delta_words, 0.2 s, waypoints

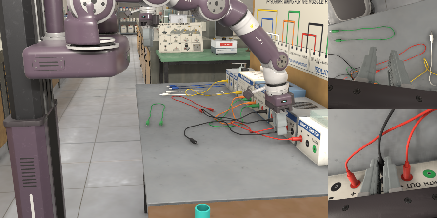R 362 389 1107, 16 99 2, -10 0 99, 11. L -67 169 1606, 1 98 -19, 33 17 93, 24. Base. Camera 1217, 0 28 96, 100 1 0

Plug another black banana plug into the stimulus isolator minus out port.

R right 9 away 1 tipaway 0 close 11 L right 0 tipaway 0 B500500500
